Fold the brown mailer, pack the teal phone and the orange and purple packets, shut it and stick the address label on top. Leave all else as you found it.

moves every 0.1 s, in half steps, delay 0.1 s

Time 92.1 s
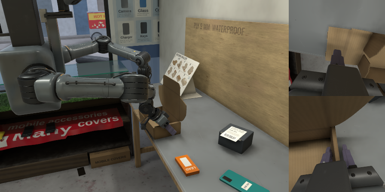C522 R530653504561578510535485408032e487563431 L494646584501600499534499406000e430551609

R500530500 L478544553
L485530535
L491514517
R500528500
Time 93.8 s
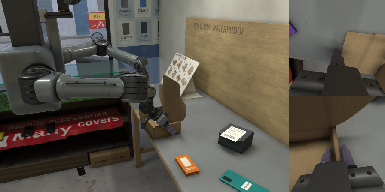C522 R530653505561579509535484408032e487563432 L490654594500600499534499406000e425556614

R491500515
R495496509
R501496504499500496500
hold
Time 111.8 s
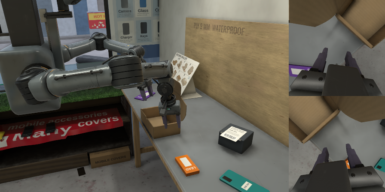C522 R528633482512599509599489488052e483543416 L499633579517599500427513433052e425546613

R530512387484458512540 L479510609506576521540e499484496
R537510386492476506540 L487514615505566509540
R539510388498484501540 L493512620502560503535
R540510387499486498540 L496512621500558500500
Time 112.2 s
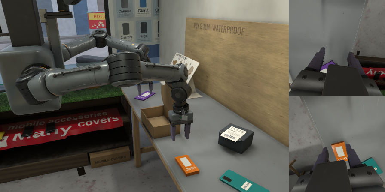C522 R534635458500600500598500521054e482541412 L494635602500600500401500484073e424542612

R542510388499488498500e490500467 L499512621502558499500
R543510390500488500500 L497512622502558499500e506520501
R544510388500486500500e497518480 L498512616500556500500e513532494
R543510387499488498500e500528484 L495514606500550500500e523542487
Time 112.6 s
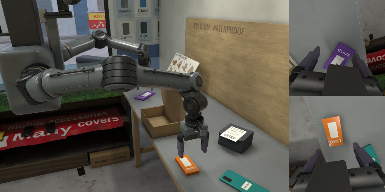C522 R543637434500600500595500531092e479542404 L494637628500600499404500528094e424544613

R540510389499488498500 L496510579502538499500e524540481
R536508397499488498500e509530511 L500506551503524500500
R529508424500490500500 L501502524
R520506451500494500500 L501500507502502499500
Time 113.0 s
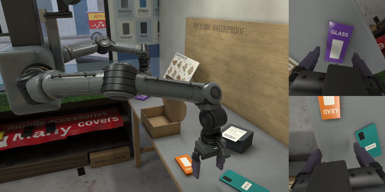C522 R552638409500600500592500540094e480548403 L493639646500600499416500555094e429552609

R510502477
R501502494 L498502501500500500500
L502502499
hold
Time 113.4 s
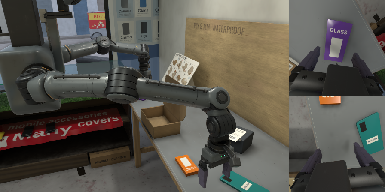C522 R554639403500600500590500543094e481551406 L493639647500600500417500556094e429552609

hold
hold
R501500502
R504500502 L503500498
hold
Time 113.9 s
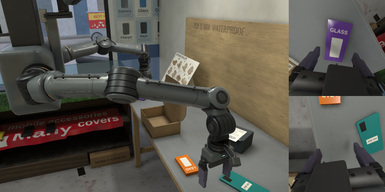C522 R554639403500600500590500543094e481551406 L493639647500600500417500556094e429553609

hold
hold
B499499501
B498491509
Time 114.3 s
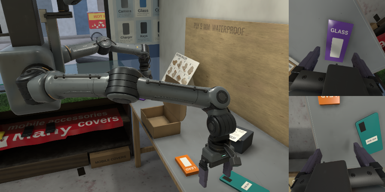C522 R555639403500600500590500543094e482551406 L493639647500600500417500556094e430553609

B497477521
B495463533
B494452542
B493445548
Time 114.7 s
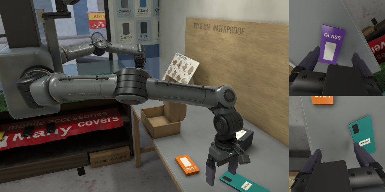C522 R563639405500600500587500549094e488551404 L483639644500600500413500549094e424553603

R502500499 B493442551
B493443550
B494449546
B495458537
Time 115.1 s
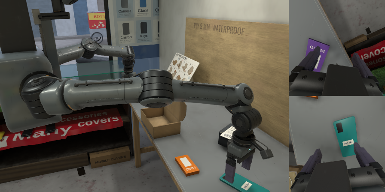C522 R579639410500600500578500562094e505551398 L463639633500600500406500535094e411553584

B496470527
B498484515
hold
hold
